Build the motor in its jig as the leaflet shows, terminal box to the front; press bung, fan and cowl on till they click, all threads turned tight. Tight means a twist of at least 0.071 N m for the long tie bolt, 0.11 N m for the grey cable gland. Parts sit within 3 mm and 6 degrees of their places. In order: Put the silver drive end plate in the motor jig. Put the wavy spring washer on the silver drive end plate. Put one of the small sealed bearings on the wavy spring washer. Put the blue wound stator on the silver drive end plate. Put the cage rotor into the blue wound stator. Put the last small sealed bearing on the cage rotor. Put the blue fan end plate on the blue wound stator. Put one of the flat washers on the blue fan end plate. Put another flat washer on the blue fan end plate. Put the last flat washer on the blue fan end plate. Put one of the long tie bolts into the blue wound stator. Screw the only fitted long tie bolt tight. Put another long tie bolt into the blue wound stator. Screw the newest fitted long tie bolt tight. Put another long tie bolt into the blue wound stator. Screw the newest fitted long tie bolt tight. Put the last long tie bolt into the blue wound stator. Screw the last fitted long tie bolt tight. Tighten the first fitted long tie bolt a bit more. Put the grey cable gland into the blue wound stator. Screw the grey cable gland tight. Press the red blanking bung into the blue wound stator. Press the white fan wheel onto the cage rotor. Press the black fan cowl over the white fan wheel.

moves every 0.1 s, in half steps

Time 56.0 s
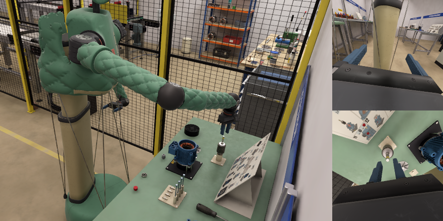C528 R600705572500600500415500448031e509612492 L395758717449496414415511551110e367653799

hold
hold
R498516499
R498534499
R496546499
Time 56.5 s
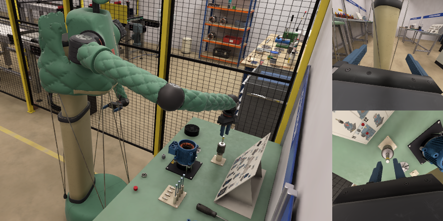C528 R600708573500600500415500448031e509614493 L395758717449496414414511551110e367653799

R498544499
R496538499
R496528499500498500469
R496514499
